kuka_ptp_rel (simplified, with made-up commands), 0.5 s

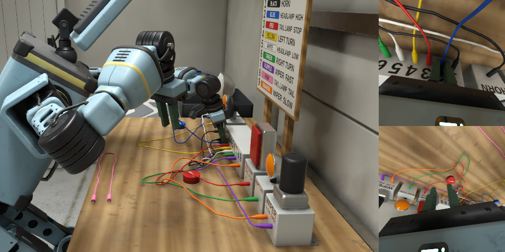R joints 153 87 -83 124 112 -105 13, 367 -394 222, 23 14 -96, -49 87 0, 26. L joints 123 -12 -90 41 80 -76 39, 667 -89 45, 31 -8 -95, 26 97 0, 10. Torso joints 337. Base. Camera 78 -1334 519, 33 90 -30, 94 -33 3

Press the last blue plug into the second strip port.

R: PTP_REL {A1 0.22, A2 0.14, A3 0.21, A4 0.35, A5 0.23, A6 -0.18, A7 0.28}
L: PTP_REL {A1 0.21, A2 2.51, A3 -0.17, A4 5.81, A5 -0.65, A6 -0.54, A7 3.37}
L: GRIP(0.1)
SET_base({forward 0.4, left -0.2, turn_left -0.03})
